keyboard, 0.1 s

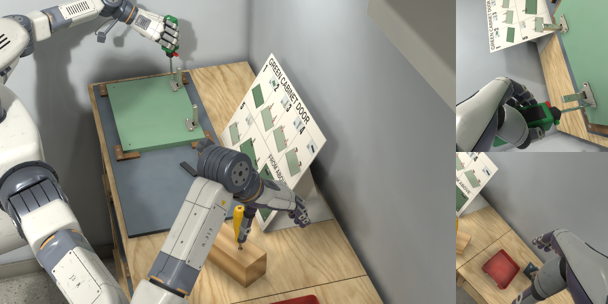R 73 982 1032, 0 100 0, 86 0 51, 96, tips 15 -12 123, 21 106 124, 4 106 125, -13 107 122, -28 104 102. L -192 1143 2019, 50 69 52, -71 -1 70, 36, tips 15 -19 124, 21 -70 125, 5 -70 126, -12 -70 122, -28 -69 109. Base. Camera 1328, 0 61 79, 100 0 0

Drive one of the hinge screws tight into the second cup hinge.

L> f3 w1 x15
